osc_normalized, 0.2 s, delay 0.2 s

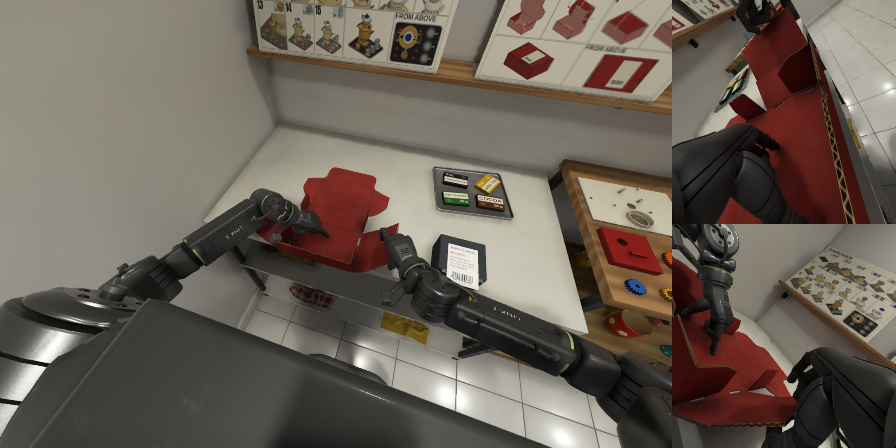R 441 -5 878, 39 25 -88, 75 47 47, 29, tips 13 10 91, 13 67 91, 5 37 63, -8 34 55, -18 33 50. L 464 212 790, 1 1 -100, -48 88 0, 63, tips 13 12 102, 12 -91 103, 6 -36 62, -8 -34 55, -18 -33 50. Base. Head 18 55. Camera 119 21 1419, 55 18 -82, 31 -95 0

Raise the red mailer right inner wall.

[0.017, 0.186, 0.042, -0.007, 0.015, 0.040, 0.30, 0.000, 0.000, 0.000, 0.000, 0.000, 0.000, 0.000, 0.000, 0.000, 0.000, 0.000, 0.000, 0.000, 0.000, 0.000, 0.000, 0.000, 0.000, 0.000, 0.000, 0.000, -0.19, 0.000, 0.000, 0.000, 0.000, 0.000, 0.000, 0.000, 0.000, 0.000, 0.000, 0.000, 0.000, 0.000, 0.000, 0.000, 0.000, 0.000, 0.000, 0.000, 0.000]
